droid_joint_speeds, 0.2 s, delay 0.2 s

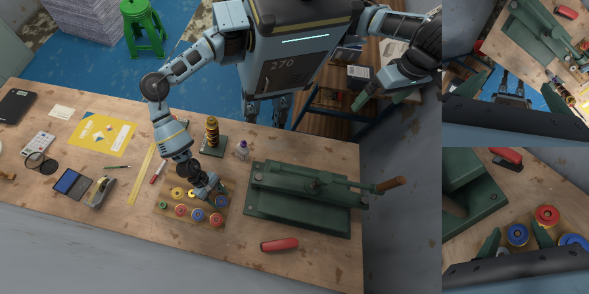R joints 91 67 -121 86 -34 19 -71, 506 -393 64, 52 48 -71, 68 -74 0, 61. L joints 121 14 -75 75 -71 116 -112, 427 61 496, 0 0 -100, 0 -100 0, 110. Torso joints 520. Base. Camera 694 -418 985, -42 7 -91, 20 98 -1

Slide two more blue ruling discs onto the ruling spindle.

[-0.35, -0.10, 0.27, -0.21, 0.16, 0.02, -0.26, 0.44, 0.00, 0.00, 0.00, 0.00, 0.00, 0.00, 0.00, 0.00, 0.000, 0.000, 0.000, 0.00]
